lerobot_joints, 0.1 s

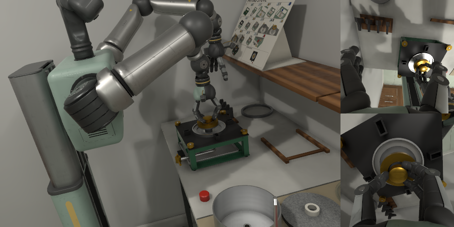R joints 114 -10 -111 87 -67 24 23, 462 118 962, 1 -2 -100, -96 27 -1, 37, tips 0 -26 145, 23 18 145, 0 29 147, -23 19 145. L joints 137 29 -138 91 -69 39 -126, 576 270 1091, 0 0 -100, 4 -100 0, 126, tips 0 87 138, 23 -85 140, 0 -86 140, -23 -85 140. Torso joints 717. Base. Camera 191 -912 1448, 10 92 -38, 97 -18 -17
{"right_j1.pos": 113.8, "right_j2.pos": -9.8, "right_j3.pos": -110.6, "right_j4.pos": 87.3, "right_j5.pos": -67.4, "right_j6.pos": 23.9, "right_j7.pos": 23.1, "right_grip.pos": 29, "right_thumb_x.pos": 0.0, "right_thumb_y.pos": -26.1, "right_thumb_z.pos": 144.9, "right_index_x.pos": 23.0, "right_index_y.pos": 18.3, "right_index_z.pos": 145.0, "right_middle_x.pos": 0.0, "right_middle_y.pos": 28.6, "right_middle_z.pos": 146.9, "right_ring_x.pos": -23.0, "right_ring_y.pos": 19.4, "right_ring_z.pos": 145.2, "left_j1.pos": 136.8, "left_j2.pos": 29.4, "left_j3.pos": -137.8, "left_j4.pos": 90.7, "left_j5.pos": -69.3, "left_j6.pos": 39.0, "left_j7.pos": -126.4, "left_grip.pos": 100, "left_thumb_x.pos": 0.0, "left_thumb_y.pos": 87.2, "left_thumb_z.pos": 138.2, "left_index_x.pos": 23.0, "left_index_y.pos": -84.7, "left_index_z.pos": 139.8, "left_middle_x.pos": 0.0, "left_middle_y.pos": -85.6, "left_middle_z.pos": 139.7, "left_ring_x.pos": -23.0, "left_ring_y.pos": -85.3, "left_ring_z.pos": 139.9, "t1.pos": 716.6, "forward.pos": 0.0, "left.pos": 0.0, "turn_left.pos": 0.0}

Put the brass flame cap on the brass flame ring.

{"right_j1.pos": 113.8, "right_j2.pos": -9.8, "right_j3.pos": -110.6, "right_j4.pos": 87.3, "right_j5.pos": -67.4, "right_j6.pos": 24.0, "right_j7.pos": 23.0, "right_grip.pos": 18, "right_thumb_x.pos": 0.0, "right_thumb_y.pos": -27.1, "right_thumb_z.pos": 144.9, "right_index_x.pos": 23.0, "right_index_y.pos": 18.1, "right_index_z.pos": 145.1, "right_middle_x.pos": 0.0, "right_middle_y.pos": 29.6, "right_middle_z.pos": 146.9, "right_ring_x.pos": -23.0, "right_ring_y.pos": 19.0, "right_ring_z.pos": 145.2, "left_j1.pos": 136.8, "left_j2.pos": 29.4, "left_j3.pos": -137.8, "left_j4.pos": 90.7, "left_j5.pos": -69.3, "left_j6.pos": 39.0, "left_j7.pos": -126.4, "left_grip.pos": 100, "left_thumb_x.pos": 0.0, "left_thumb_y.pos": 87.1, "left_thumb_z.pos": 138.3, "left_index_x.pos": 23.0, "left_index_y.pos": -84.6, "left_index_z.pos": 139.8, "left_middle_x.pos": 0.0, "left_middle_y.pos": -86.0, "left_middle_z.pos": 139.6, "left_ring_x.pos": -23.0, "left_ring_y.pos": -85.4, "left_ring_z.pos": 139.9, "t1.pos": 716.7, "forward.pos": 0.1, "left.pos": 0.0, "turn_left.pos": 0.0}
